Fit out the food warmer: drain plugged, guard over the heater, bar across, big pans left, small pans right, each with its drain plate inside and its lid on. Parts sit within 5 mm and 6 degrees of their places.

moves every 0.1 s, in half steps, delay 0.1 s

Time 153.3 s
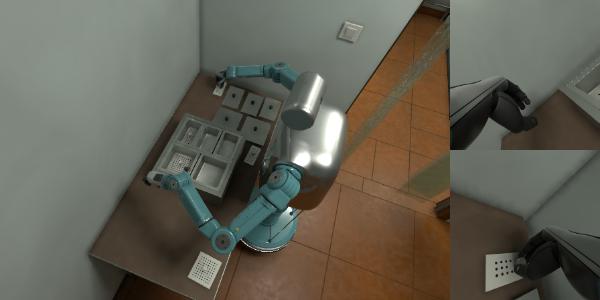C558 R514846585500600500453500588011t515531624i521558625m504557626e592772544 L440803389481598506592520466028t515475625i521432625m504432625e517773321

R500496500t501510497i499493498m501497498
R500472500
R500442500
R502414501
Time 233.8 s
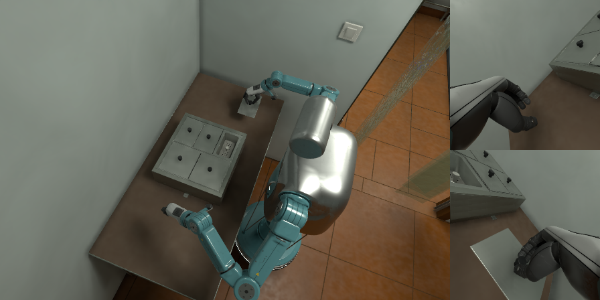C558 R555819528497600503401497510014t515530624i521559625m504558625e652775508 L464803354482598510586521453028t515475625i522431625m504431626e537781282

R429472417
R439474409
R448476404
R456476398
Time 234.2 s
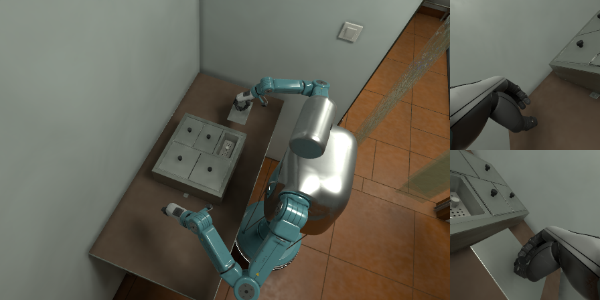C558 R541813510497600503401496510014t515530624i521559625m504558625e640772515 L464803354482598510586520453028t515475625i522431625m504431626e537781282

R462478395497500500500
R466478393
R466478393497500497500
R466478393497498497500
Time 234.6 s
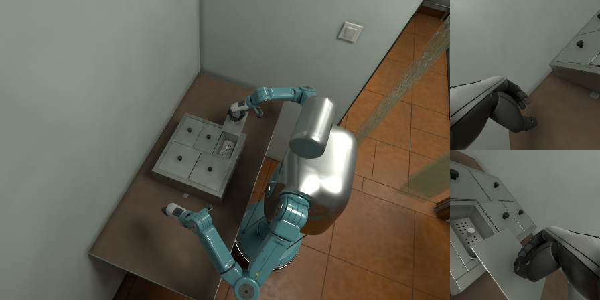C558 R533809488497600502401497511014t515530624i521559625m504558625e625782513 L464803354482598510586520453028t515475625i522431625m504431626e537781282

R464478395497498497500
R467484397497500497500t503515496
R471494403497500497500
R476510424
